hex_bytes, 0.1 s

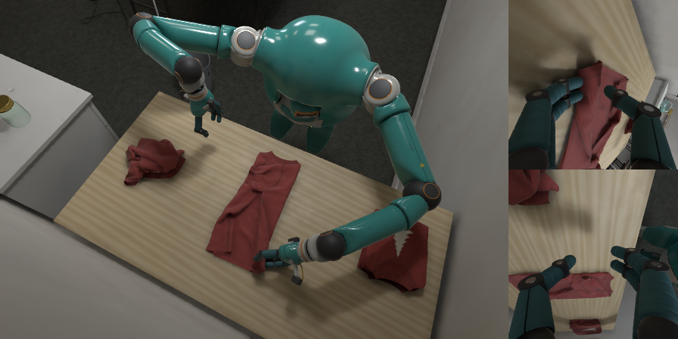R -136 808 564, 13 99 -5, 43 -1 90, 51, tips 0 -35 145, 12 34 147, -12 34 147. L 41 915 150, -69 72 -3, -72 -69 3, 31, tips 0 25 145, 12 -23 146, -12 -23 146. Base. Camera 950, 1 90 44, 100 -1 0

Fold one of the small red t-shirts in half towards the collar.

80080080080080080098B8008008008008008008008008008088137FD8837FC82BBF1800800800800800800800800800800800800
